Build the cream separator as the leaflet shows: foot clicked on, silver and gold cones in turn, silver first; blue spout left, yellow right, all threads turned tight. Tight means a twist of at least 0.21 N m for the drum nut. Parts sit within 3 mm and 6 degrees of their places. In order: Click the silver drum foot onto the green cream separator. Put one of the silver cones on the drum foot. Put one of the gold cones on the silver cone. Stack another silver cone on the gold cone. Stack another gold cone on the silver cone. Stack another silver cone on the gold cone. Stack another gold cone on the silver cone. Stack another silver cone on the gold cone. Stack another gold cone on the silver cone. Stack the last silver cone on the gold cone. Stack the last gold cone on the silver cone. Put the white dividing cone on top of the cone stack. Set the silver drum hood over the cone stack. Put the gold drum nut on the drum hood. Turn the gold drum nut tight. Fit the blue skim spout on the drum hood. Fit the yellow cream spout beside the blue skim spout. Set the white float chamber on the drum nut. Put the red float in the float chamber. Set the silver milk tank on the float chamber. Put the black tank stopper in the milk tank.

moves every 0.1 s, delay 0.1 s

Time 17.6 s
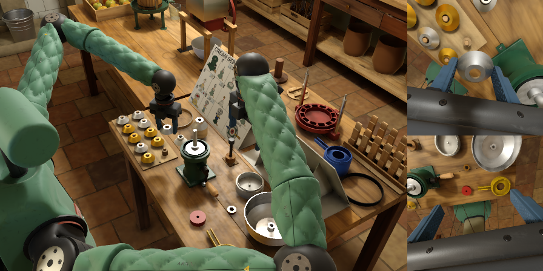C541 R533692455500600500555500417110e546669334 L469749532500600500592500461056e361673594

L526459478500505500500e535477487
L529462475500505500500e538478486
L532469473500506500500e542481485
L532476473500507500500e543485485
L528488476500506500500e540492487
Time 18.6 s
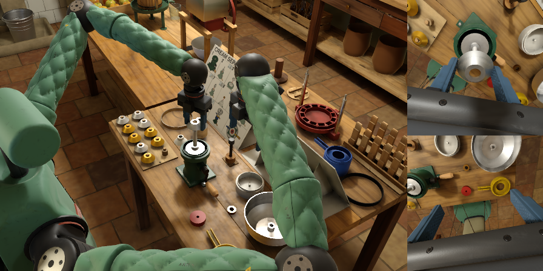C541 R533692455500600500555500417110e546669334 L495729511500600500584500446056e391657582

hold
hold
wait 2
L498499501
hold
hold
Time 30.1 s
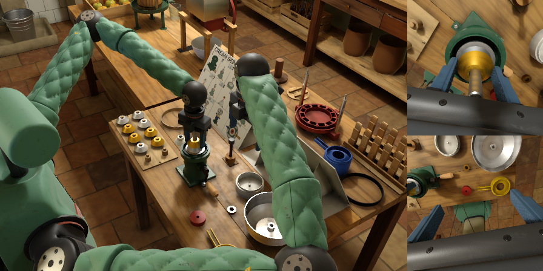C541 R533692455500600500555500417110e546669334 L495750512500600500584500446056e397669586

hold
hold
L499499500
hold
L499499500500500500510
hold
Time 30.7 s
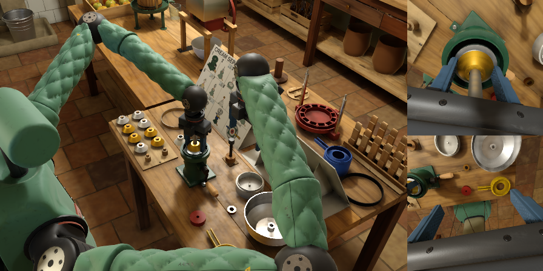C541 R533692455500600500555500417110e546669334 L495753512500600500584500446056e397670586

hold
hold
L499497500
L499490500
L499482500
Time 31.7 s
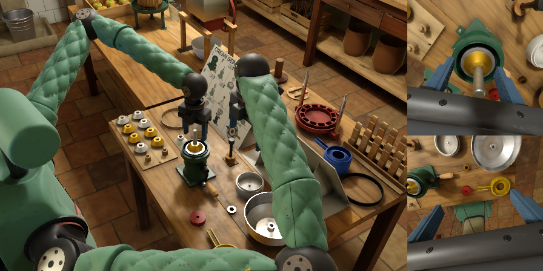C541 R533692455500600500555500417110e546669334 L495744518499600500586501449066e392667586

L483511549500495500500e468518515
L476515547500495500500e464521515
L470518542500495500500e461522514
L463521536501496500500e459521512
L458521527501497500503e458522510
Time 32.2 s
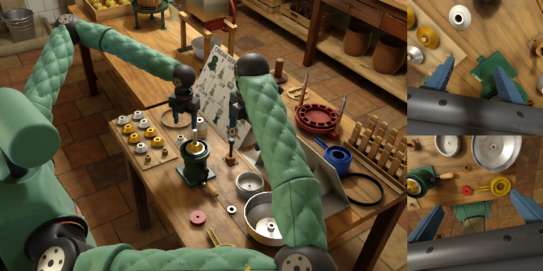C541 R533692455500600500555500417110e546669334 L483752543500600499591500458066e371676594

L454522518500497500500e457523508
L451522510500497500500e455523506
L449521502e457521503
L449519495501498500500
L451517488
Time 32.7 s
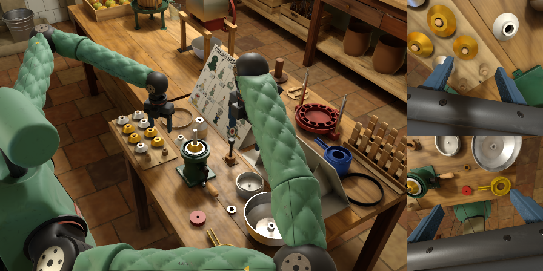C541 R533692455500600500555500417110e546669334 L457764550500600500592500462069e344688598

L455515484500499501500
L465511485
L478506489500499501500e487506499
L489502494e498499499
L497500497
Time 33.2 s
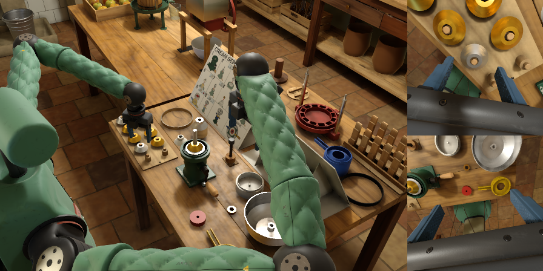C541 R533692455500600500555500417110e546669334 L438771543500600500593500464069e326697597

hold
hold
hold
hold
L500498498
hold
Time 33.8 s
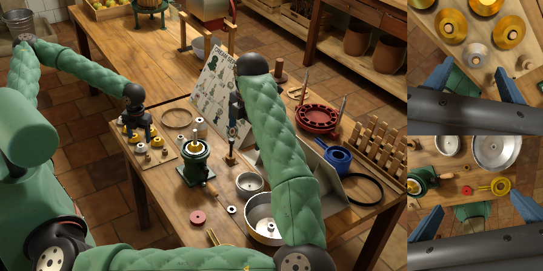C541 R533692455500600500555500417110e546669334 L438771543499600500593501464069e326697596

L500498498
hold
hold
L500502499500500499500
L500507499
L500515499
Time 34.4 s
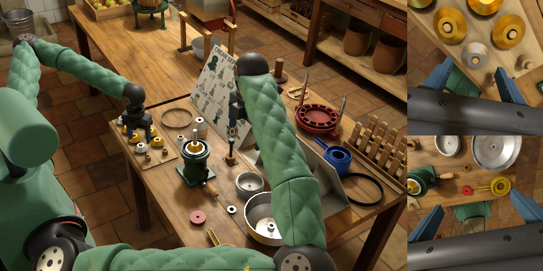C541 R533692455500600500555500417110e546669334 L438772543500600500593500464069e326697596

L500521499
L499520498
L500515499
L500509499
L500504499
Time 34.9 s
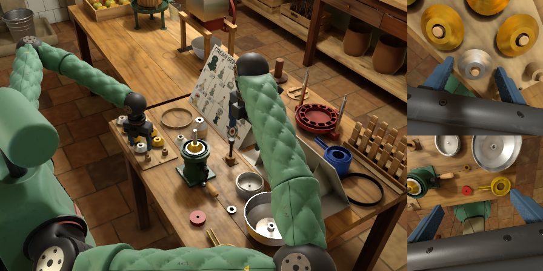C541 R533692455500600500555500417110e546669334 L438782543500600500593500464069e328700597

hold
hold
L499499499500500500481
hold
hold
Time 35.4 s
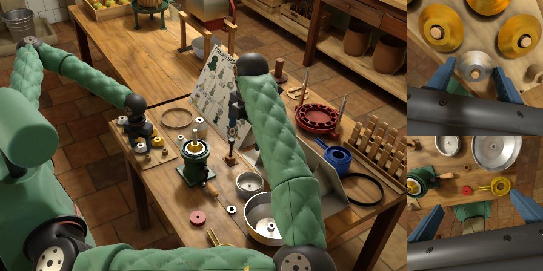C541 R533692455500600500555500417110e546669334 L438783543500600500593500464056e328701597

hold
L500497499
L500490499
L500481499e503492499
L501468498e500488499
L503457497e503485498
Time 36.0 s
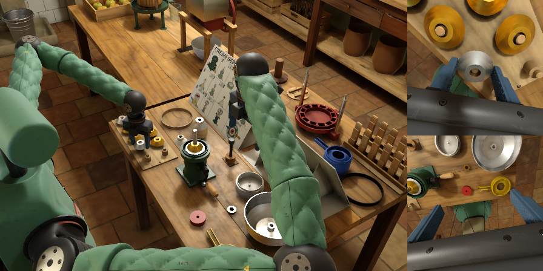C541 R533692455500600500555500417110e546669334 L438778543500600500593500464056e327699597

L511453492500501500500e516479499
L521453487500503500500e528473501
L528457484500504501500e539470501
L532460481500503500500e543468499
L534463480500503500500e545468497
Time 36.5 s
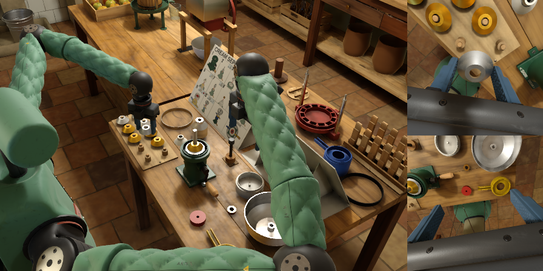C541 R533692455500600500555500417110e546669334 L448754537500600500592500460056e336687596

L536463478500504500500e548469495
L536466478500504500500e548473493
L538467478500504499500e548473491
L539470477500504499500e549476489
L540472476500505500500e551478487
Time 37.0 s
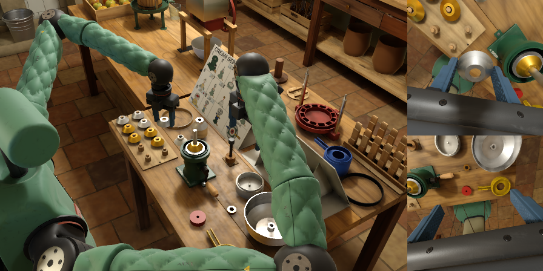C541 R533692455500600500555500417110e546669334 L469736526500600500589500454056e359670593

L542475476500505500500e553481485
L542479476500504499500e550484485
L538488478500504499500e547489485
L532497481500504499500
L520506488
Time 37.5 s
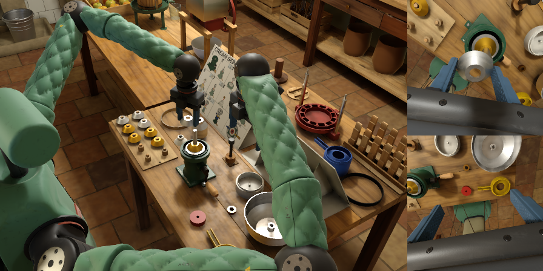C541 R533692455500600500555500417110e546669334 L491726514500600500585500447056e385659585

L509510495
L502507499
L499501500500500500500
L498499500
hold
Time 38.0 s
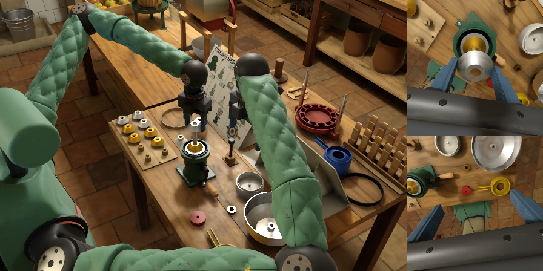C541 R533692455500600500555500417110e546669334 L495729511500600500584500445056e392660583

hold
hold
L498499501
hold
L498499501
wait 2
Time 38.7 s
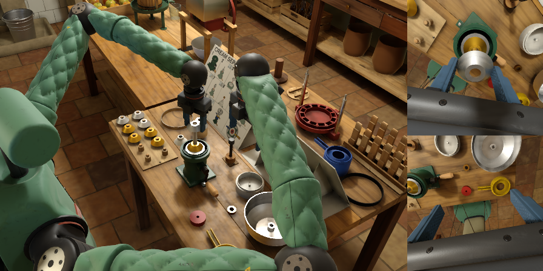C541 R533692455500600500555500417110e546669334 L495730512500600500584500446056e392660583

hold
L499504499
L499510499
L499516500
L499520500e508510502
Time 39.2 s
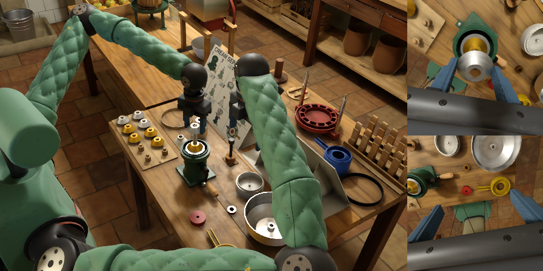C541 R533692455500600500555500417110e546669334 L495733512500600500584500446056e393661584

L499525500e509511502
L499527500e510513503
L499528500e510515504
L498525500e510515503
L499518500e508512502
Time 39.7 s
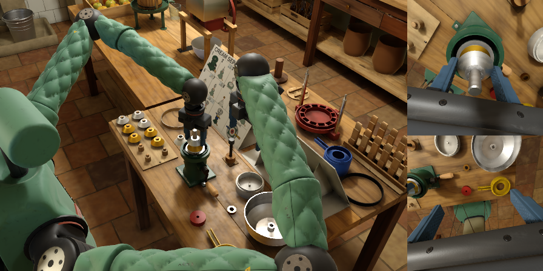C541 R533692455500600500555500417110e546669334 L495748512500600500584500445056e395666585

L499510500
L499503500
hold
hold
L499499500500500500510
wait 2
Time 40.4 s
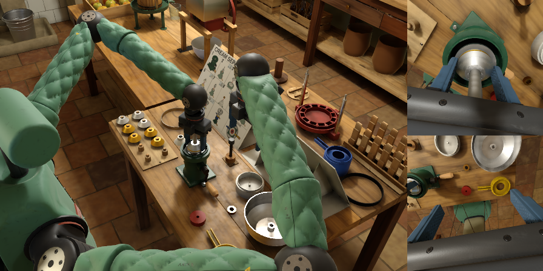C541 R533692455500600500555500417110e546669334 L495752512500600500584500446056e397669586

hold
L498497500
L498490500
L499482500
L499478501
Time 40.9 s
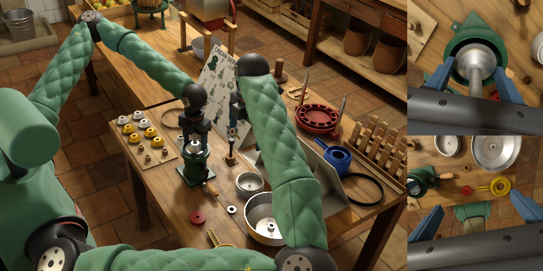C541 R533692455500600500555500417110e546669334 L495751512500600500584500446066e396668586

L499478505
L499486519500499500500e491500503
L498497534500497500500e484507508
L493506545500496500500e477515513
L487512550500496500500e471519515
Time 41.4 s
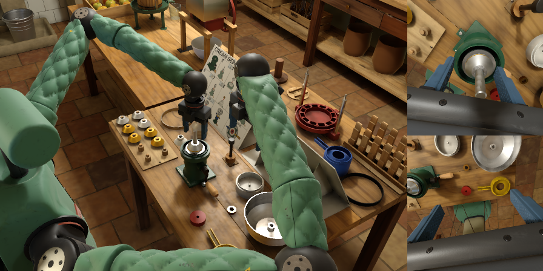C541 R533692455500600500555500417110e546669334 L495743520500600500585500447066e390667587

L479516547500495500500e467520515
L472519543500495500500e464521514
L466521537501495500500e461522513
L461522530501495500503e459522511
L457523522500495500500e459521508
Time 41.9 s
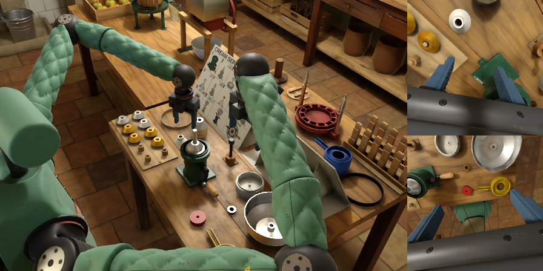C541 R533692455500600500555500417110e546669334 L483753545500600500589500455066e368677595

L455523516500495500500
L454525510500496500500
L456526504500496500500
L469522500
L483515498
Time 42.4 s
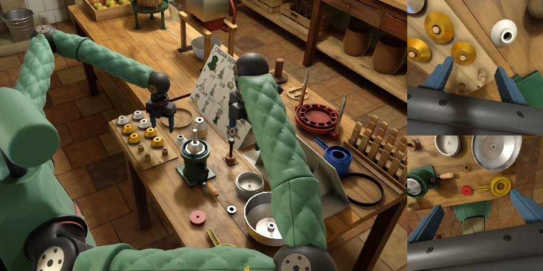C541 R533692455500600500555500417110e546669334 L459767553501600499593499463069e342690598

L494507498
Le506497500
hold
hold
L499498499
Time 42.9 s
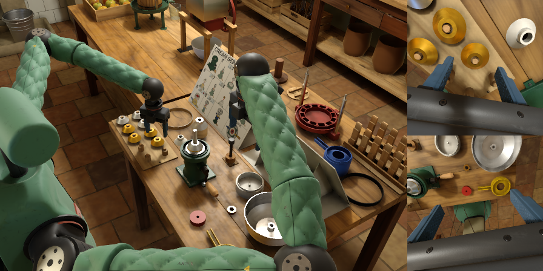C541 R533692455500600500555500417110e546669334 L454772552500600500593500463069e339692598

hold
L500498498
hold
L500498498
hold
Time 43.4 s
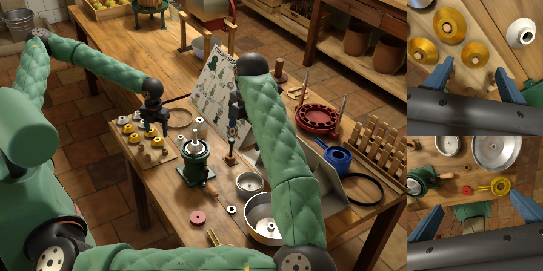C541 R533692455500600500555500417110e546669334 L454771552500600499593500463069e339692598

hold
L500502499501499500500
L500507499
L500515499
L500520499
L500519498
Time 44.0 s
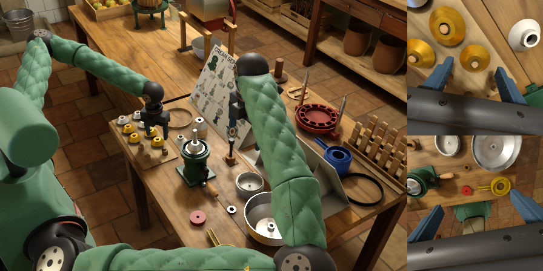C541 R533692455500600500555500417110e546669334 L455777552500600500593500464069e340693598

L500515499
L499510499
L499505499
hold
hold
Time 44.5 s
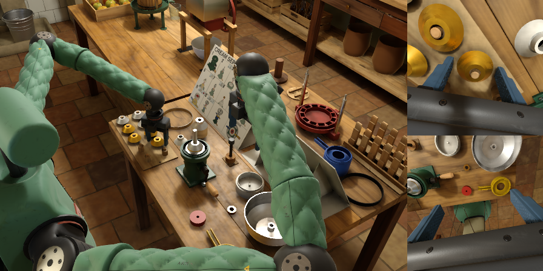C541 R533692455500600500555500417110e546669334 L454783552500600500593500464069e342696599

L500498499500500500481
hold
hold
hold
L500497499
L500491499e506493499
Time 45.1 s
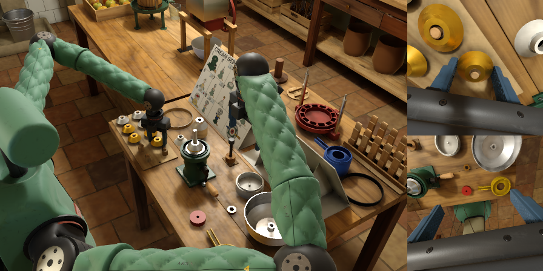C541 R533692455500600500555500417110e546669334 L455783552500600500593500464056e342696599

L500483499
L500469498
L501458496
L507453491500501501500e509481498
L513455485500503501500e521476497
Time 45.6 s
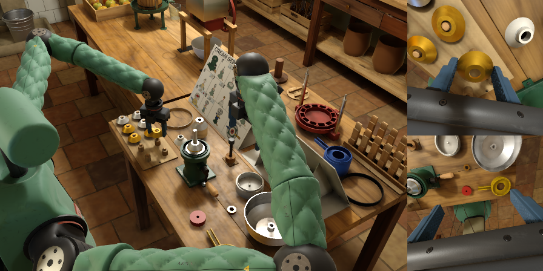C541 R533692455500600500555500417110e546669334 L455769551500600500593500464056e340692598

L519457480500503500500e528474496
L523458476500503500500
L525461474500504500500
L526463472500504500500
L526466472500504500500
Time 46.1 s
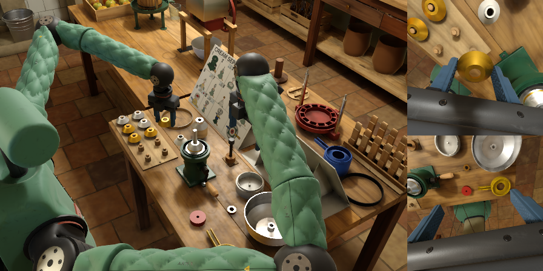C541 R533692455500600500555500417110e546669334 L467747540500600500591500458056e353678596

L527467470500504500500e541475489
L529468469500504500500e543474487
L530471469500505500500e544478486
L531474468500505500500e545481485
L531479468500504499500e545485484
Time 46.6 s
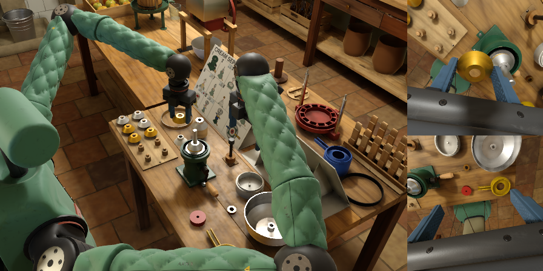C541 R533692455500600500555500417110e546669334 L483730524499600501587501451056e374664589

L527488471500504499500e541490486
L521498477499504500500e534496489
L513507485
L505510494500501499500
L500507499
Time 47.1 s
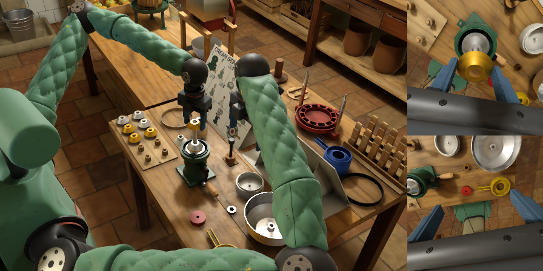C541 R533692455500600500555500417110e546669334 L495728511499600500584501446056e392658582

hold
hold
hold
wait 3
L498499501
hold
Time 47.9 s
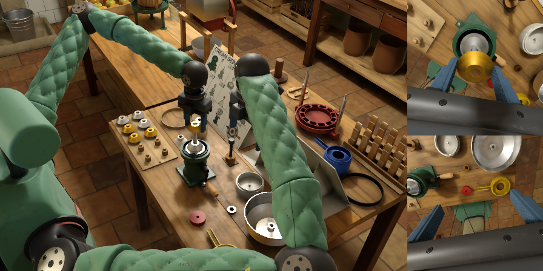C541 R533692455500600500555500417110e546669334 L496730511500600500584500445056e392659583

hold
hold
L499504500
L499510500
L499515500
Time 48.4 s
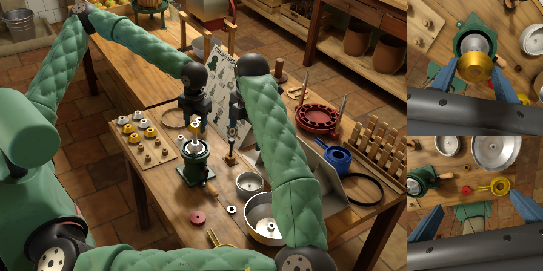C541 R533692455500600500555500417110e546669334 L495731512500600500584500445056e392659583

L499519500
L499524500
L498527500e510513503
L499528500e509512503
L499523500e509511502
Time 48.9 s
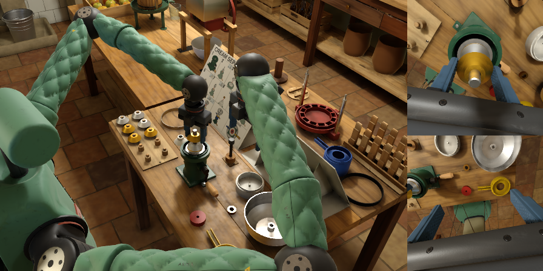C541 R533692455500600500555500417110e546669334 L495744512500600500584500445055e395664585

L499517500
L498509500
hold
hold
hold
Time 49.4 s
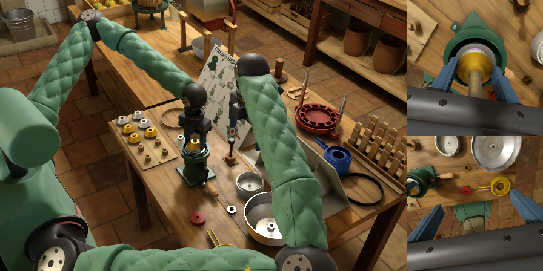C541 R533692455500600500555500417110e546669334 L495751512500600500584500445055e396667585

L499499500500500500511
hold
hold
hold
L499494500
L499487500
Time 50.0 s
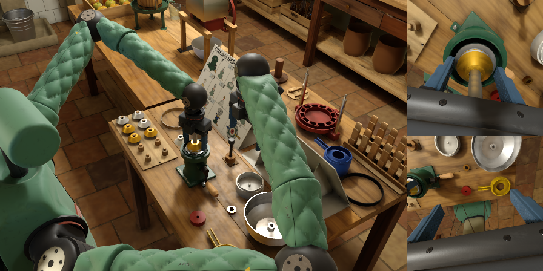C541 R533692455500600500555500417110e546669334 L495751512500600500584500445066e397668585

L499481500
L499477500
L500480507500499500500
L499490520
L496500534499498500500e483509509
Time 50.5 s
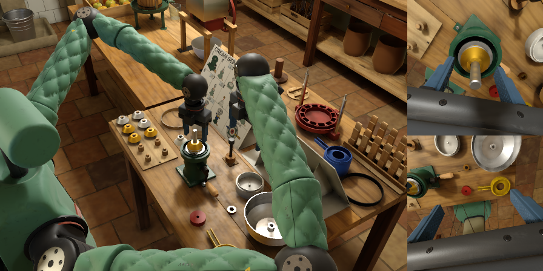C541 R533692455500600500555500417110e546669334 L495742514500600501584500446066e394665585

L491506544499497500500e476513512
L486508549500497500500e471517514
L482511548501497500500e470519514
L478511547501497500500e469519512
L475513545500497500500e466519511
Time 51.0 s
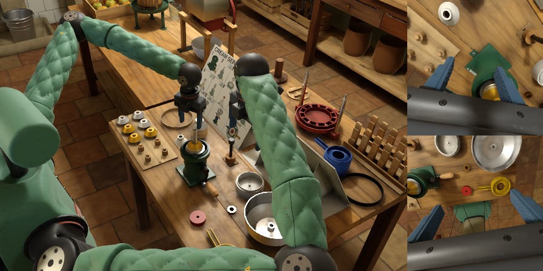C541 R533692455500600500555500417110e546669334 L489747539500600500587500450066e378671592

L473513542500497500500e465519510
L470513541501496500500e464520509
L468514538501496500500e463520507
L465515536500497500500e461520505
L462515535500497500500e458523504
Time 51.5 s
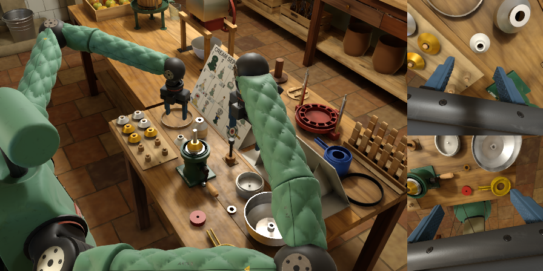C541 R533692455500600500555500417110e546669334 L473755562500600500590500456066e355682597

L461515531501497500500e460522502
L458517528501497501500e459522500
L457516525500497501500e460521497
L457516522500497500500
L458516518501497500500
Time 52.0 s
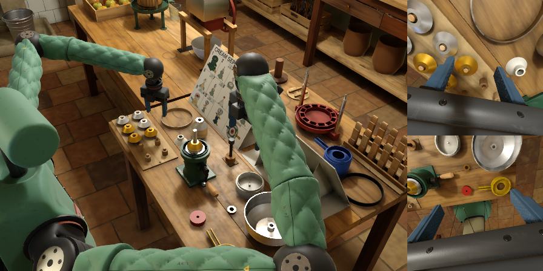C541 R533692455500600500555500417110e546669334 L450765578500600499592500461066e328694597

L463514512
L475512507500499500500
L488507502500499500500
L496502500
L499499499
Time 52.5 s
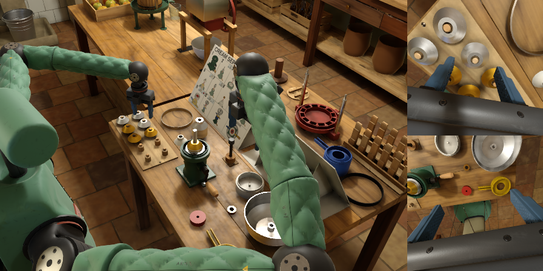C541 R533692455500600500555500417110e546669334 L437771583500600500593500464066e311705593

hold
hold
hold
hold
L501498498
hold
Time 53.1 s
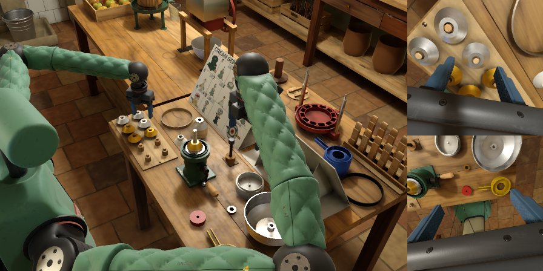C541 R533692455500600500555500417110e546669334 L436771583500600500593500464066e311705593

L500498498
hold
hold
L500502499
L500507499
L500515499
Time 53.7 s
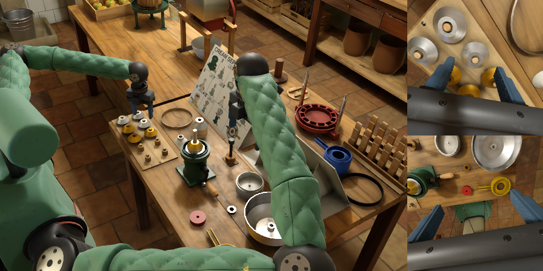C541 R533692455500600500555500417110e546669334 L437772583500600500593500464066e311705593

L499520499
L499519499
L500514499
L500508499
L500504498
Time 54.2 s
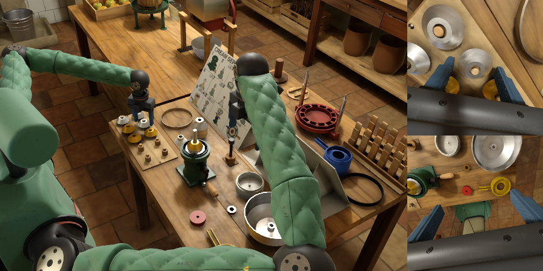C541 R533692455500600500555500417110e546669334 L437782583500600500593500464066e312707594

hold
hold
L499498499500500500484
hold
hold
L500498499
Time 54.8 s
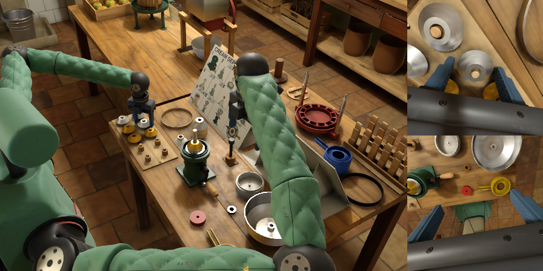C541 R533692455500600500555500417110e546669334 L437783583500600500593500464065e312708594

hold
hold
L500497499
L500490499
L500481499
L500470498
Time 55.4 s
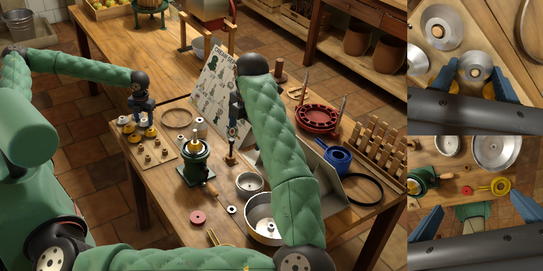C541 R533692455500600500555500417110e546669334 L437781583500600500593500464056e312707594

L501461496
L508457488500501501500
L516459479500502501500
L523463472500502500500
L526466468500502500500
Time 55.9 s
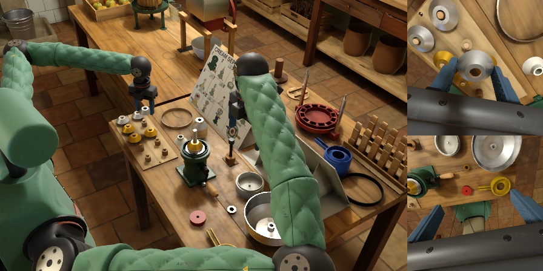C541 R533692455500600500555500417110e546669334 L442761577500600500593500462056e316703594

L527468465500503500500e540473506
L528470464500503500500e542470504
L528472463500503500500
L529473462500503500500
L530475462500503500500
